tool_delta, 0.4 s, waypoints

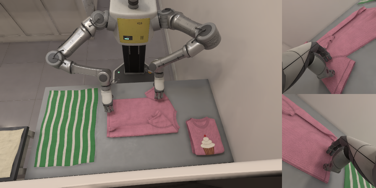R -180 1014 407, 1 100 -7, 8 -7 -99, 39, tips 14 23 134, 25 79 136, 6 79 135, -11 79 131. L 139 1010 506, 1 100 -7, -9 7 99, 39, tips 14 -23 134, 25 -79 136, 7 -79 135, -11 -79 131. Base. Camera 1844, 3 89 45, 100 -3 0

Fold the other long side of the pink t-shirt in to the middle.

R497485500505500500502t500498500i500501500m500501500r500501500 L506513501497499479504t500503500i500497500m500497500r500497500 B500500500
